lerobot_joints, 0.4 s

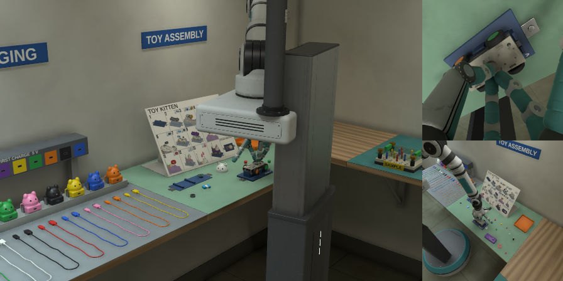R joints 67 60 102 0 18 127, 251 -446 75, 0 0 -100, -97 23 0, 3, tips 0 -9 147, 110 -36 132, 7 7 147, -7 7 148, -107 -34 135. Torso joints 871. Base. Camera -566 1475 811, 45 -84 -30, -88 -47 0
{"j1.pos": 66.8, "j2.pos": 60.0, "j3.pos": 102.4, "j4.pos": -0.5, "j5.pos": 17.7, "j6.pos": 127.2, "grip.pos": 2, "thumb_x.pos": 0.0, "thumb_y.pos": -9.0, "thumb_z.pos": 146.7, "index_x.pos": 109.6, "index_y.pos": -35.8, "index_z.pos": 132.0, "middle_x.pos": 6.9, "middle_y.pos": 7.2, "middle_z.pos": 147.1, "ring_x.pos": -6.6, "ring_y.pos": 7.0, "ring_z.pos": 147.5, "little_x.pos": -106.9, "little_y.pos": -33.8, "little_z.pos": 134.8, "t1.pos": 870.7, "forward.pos": 0.0, "left.pos": 0.0, "turn_left.pos": 0.0}

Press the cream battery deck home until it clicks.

{"j1.pos": 66.8, "j2.pos": 62.6, "j3.pos": 100.7, "j4.pos": -0.5, "j5.pos": 16.9, "j6.pos": 127.2, "grip.pos": 0, "thumb_x.pos": 0.0, "thumb_y.pos": -8.5, "thumb_z.pos": 146.6, "index_x.pos": 110.1, "index_y.pos": -35.9, "index_z.pos": 132.4, "middle_x.pos": 5.1, "middle_y.pos": 6.9, "middle_z.pos": 146.5, "ring_x.pos": -4.2, "ring_y.pos": 6.9, "ring_z.pos": 146.4, "little_x.pos": -109.5, "little_y.pos": -34.5, "little_z.pos": 133.4, "t1.pos": 870.6, "forward.pos": 0.0, "left.pos": 0.0, "turn_left.pos": 0.0}
